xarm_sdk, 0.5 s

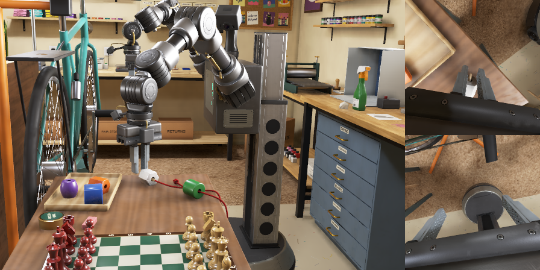R 455 41 177, 0 0 -100, 0 -100 0, 110. L 424 696 32, 0 0 -100, -84 -54 0, 19. Camera 422 1855 393, -14 -96 -23, -99 13 3
right.set_servo_cartesian([455.2, 40.7, 176.7, 179.9, 0.0, 0.0])
right.set_gripper_position(850)
left.set_servo_cartesian([424.5, 696.0, 32.4, 179.8, 0.1, -57.3])
left.set_gripper_position(143)

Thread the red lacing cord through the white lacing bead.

right.set_servo_cartesian([455.1, 40.6, 176.7, 180.0, 0.0, 0.0])
left.set_servo_cartesian([418.7, 706.2, 24.0, 179.9, 0.1, -57.4])
